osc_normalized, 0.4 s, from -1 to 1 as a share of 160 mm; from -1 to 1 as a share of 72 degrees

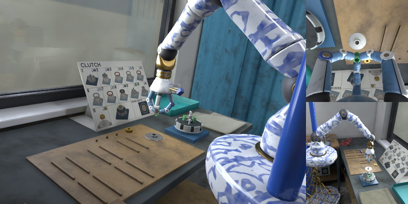R 554 151 112, 2 1 -100, 1 100 1, 12, tips 0 -15 132, 11 7 132, -12 7 132. Base. Camera -345 534 426, 90 -36 -27, -33 -93 13

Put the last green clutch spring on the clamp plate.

[0.069, -0.678, 0.121, -0.003, 0.004, 0.037, 1.00, 0.000, 0.000, 0.000, 0.000, 0.000, 0.000, 0.000, 0.000, 0.000, 0.000, 0.000, 0.000]
